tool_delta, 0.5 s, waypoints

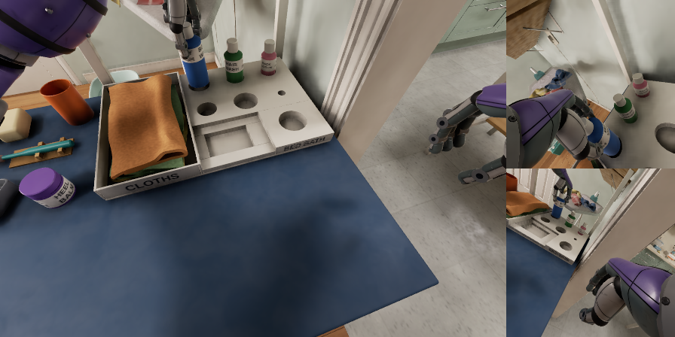R 264 233 173, 0 100 0, -22 0 98, 34, tips 15 22 124, 21 71 126, 4 71 125, -12 72 122. L -129 229 461, 0 100 2, -12 2 -99, 41, tips 15 -16 124, 24 -72 125, 6 -72 125, -10 -43 56. Base. Head 8 56. Camera 355, 0 83 56, 100 0 0

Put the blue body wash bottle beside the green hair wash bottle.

R500500499t500499500i500500500m500500500r500500500 L499501510500500500485t502478496i499511497m500511497r500501500 B500500500 E500499
